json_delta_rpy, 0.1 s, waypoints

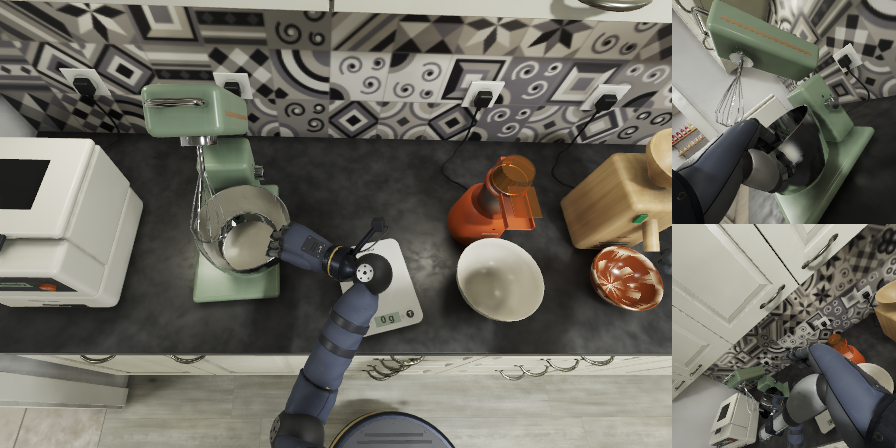R 333 -42 598, 29 93 -23, 93 -33 -15, 96, tips 15 -12 123, 21 106 124, 4 106 125, -13 107 122, -28 104 102. L 583 346 157, 26 49 -83, -37 -74 -56, 0, tips 16 -36 124, 20 -54 124, 5 -48 122, -13 -50 121, -27 -63 109. Camera 258 268 895, 45 -4 -89, 0 -100 4

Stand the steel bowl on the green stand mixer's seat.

{"right": {"position": {"x": -0.9, "y": -0.4, "z": 0.9}, "rotation": {"roll": 0.0, "pitch": -0.1, "yaw": 0.0}}, "left": {"position": {"x": 20.3, "y": 29.7, "z": 0.0}, "rotation": {"roll": 1.1, "pitch": -0.6, "yaw": 0.7}, "thumb": {"thumb_x": 0.0, "thumb_y": -28.4, "thumb_z": -13.0}, "index": {"index_x": -0.3, "index_y": 11.6, "index_z": -4.7}, "middle": {"middle_x": -0.4, "middle_y": 2.0, "middle_z": -1.0}, "ring": {"ring_x": 0.6, "ring_y": 3.4, "ring_z": -1.8}, "little": {"little_x": -0.1, "little_y": 1.5, "little_z": -0.5}}}
